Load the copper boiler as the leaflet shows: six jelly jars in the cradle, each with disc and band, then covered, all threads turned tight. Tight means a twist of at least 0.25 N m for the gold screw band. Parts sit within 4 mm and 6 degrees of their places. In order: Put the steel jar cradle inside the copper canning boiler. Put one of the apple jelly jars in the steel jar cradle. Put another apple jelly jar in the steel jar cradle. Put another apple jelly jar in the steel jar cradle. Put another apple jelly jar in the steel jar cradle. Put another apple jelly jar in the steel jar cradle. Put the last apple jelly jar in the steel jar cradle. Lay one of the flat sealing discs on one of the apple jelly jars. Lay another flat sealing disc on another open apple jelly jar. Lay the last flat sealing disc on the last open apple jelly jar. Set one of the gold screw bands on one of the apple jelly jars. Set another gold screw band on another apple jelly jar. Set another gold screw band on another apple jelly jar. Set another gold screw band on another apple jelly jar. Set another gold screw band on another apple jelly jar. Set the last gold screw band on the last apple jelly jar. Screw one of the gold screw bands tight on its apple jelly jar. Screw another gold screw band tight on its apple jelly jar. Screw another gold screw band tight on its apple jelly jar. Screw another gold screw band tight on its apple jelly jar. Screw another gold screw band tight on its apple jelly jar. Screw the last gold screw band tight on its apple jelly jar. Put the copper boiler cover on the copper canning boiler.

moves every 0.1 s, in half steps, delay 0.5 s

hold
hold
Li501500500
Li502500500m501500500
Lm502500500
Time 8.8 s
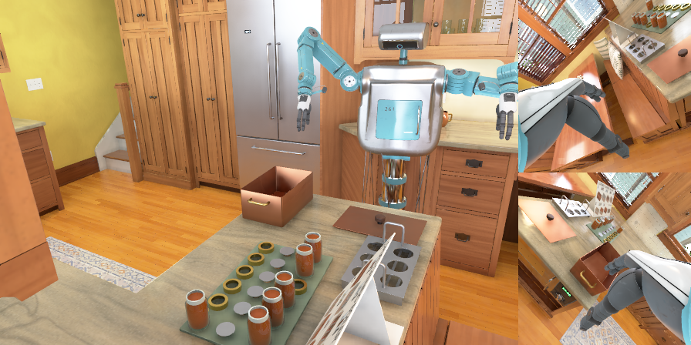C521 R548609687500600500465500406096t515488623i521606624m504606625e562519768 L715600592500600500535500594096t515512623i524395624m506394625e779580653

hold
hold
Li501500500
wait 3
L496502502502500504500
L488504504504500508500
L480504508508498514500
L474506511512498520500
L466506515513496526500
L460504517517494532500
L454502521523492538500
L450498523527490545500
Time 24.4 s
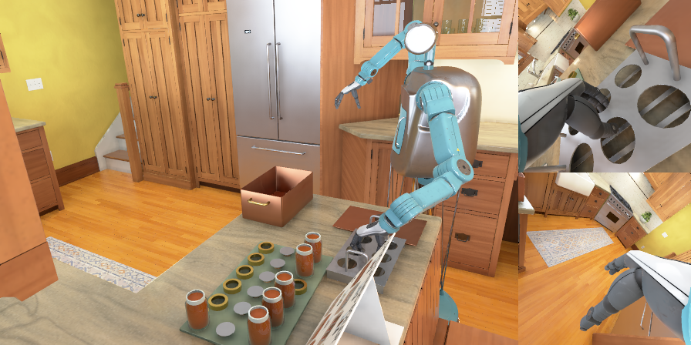C521 R616609778500600500402500521096t515488623i521606624m504606625e698519775 L581676519500600500586500448030t515476624i524431625m507432625e654620548

Lt499495500i500505500m500505500
Lt499500500i500500499m500505500
Lt500498499i499502499m500501499
Lt501494498i499504499m500501499
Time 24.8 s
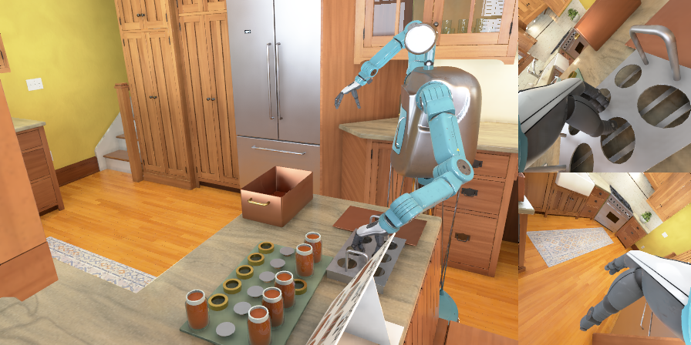C521 R616609778500600500402500521096t515488623i521606624m504606625e698519776 L581676519500600500586500448017t516470625i524438625m507438625e654620548

Lt501489497i499506499m499503498
Lt501488497i499507498m499505498
hold
L500498500i499507498
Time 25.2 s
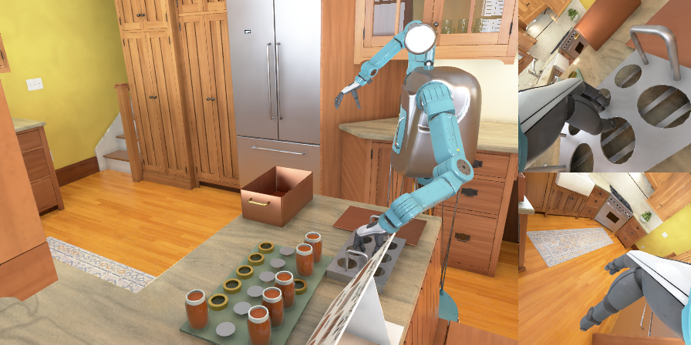C521 R616609778500600500402500521096t515488623i521606624m504606625e698519776 L581676519500600500586500448013t515469625i524439625m507443626e654620548

hold
Lm500503499
hold
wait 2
L500496500
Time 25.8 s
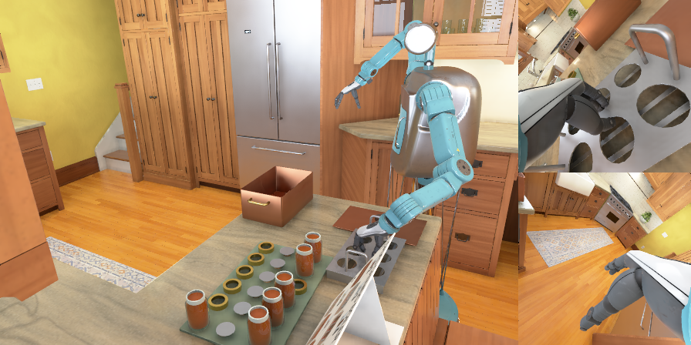C521 R616609778500600500402500521096t515488623i521606624m504606625e698519775 L581677519500600500586500448009t515466624i524441626m506444625e654620548

L500494500
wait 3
L500482500
L500466500
L500460500
L500462500
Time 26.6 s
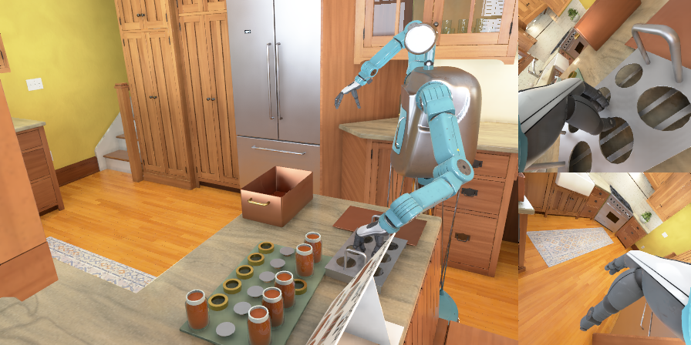C521 R616609778500600500402500521096t515488623i521606624m504606625e698519775 L581676519500600500586500448009t515466624i524441626m506444625e654620548

L500476500
hold
Li499507498
hold
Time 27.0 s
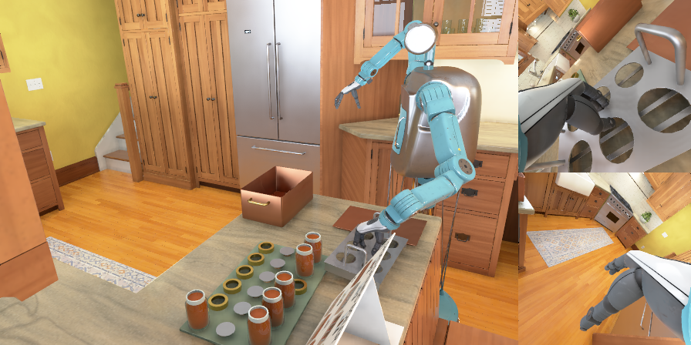C521 R616609778500600500402500521096t515488623i521606624m504606625e698519775 L581672519500600500586500448008t515466624i524441626m506444625e655620547

L500496502
hold
hold
hold
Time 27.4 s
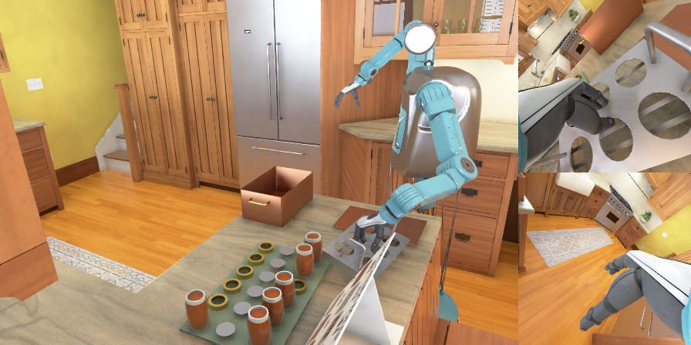C521 R616609778500600500402500521096t515488623i521606624m504606625e698519776 L581668519500600500586500448005t514464624i524443625m506445624e656618546

hold
L502500500
hold
hold
